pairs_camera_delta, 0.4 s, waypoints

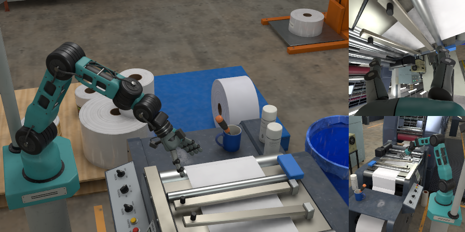R 47 150 1645, 59 77 24, 38 -53 76, 106, tips 0 -63 122, 19 62 123, 0 62 123, -19 62 123. Camera 2199, 0 -82 -57

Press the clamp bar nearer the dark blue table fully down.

position x=-2 y=-3 z=+0 grip=-1 thumb thumb_x=+0 thumb_y=-1 thumb_z=-1 index index_x=+0 index_y=+1 index_z=+0 middle middle_x=+0 middle_y=+1 middle_z=+0 ring ring_x=+0 ring_y=+1 ring_z=+0
